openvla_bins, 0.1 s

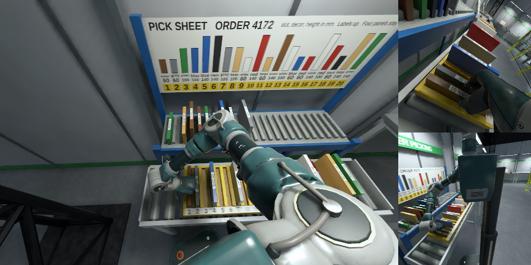R -51 265 734, 3 50 86, 100 -4 -1, 6, tips 16 32 124, 17 61 126, 7 45 63, -10 42 56, -22 42 51. Base. Head -26 52. Camera 1578, 0 -61 -79

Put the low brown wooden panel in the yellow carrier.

128 128 128 128 128 128 18 128 127 128 128 129 128 128 128 128 128 128 128 128 128 128 128 128 128 128 128
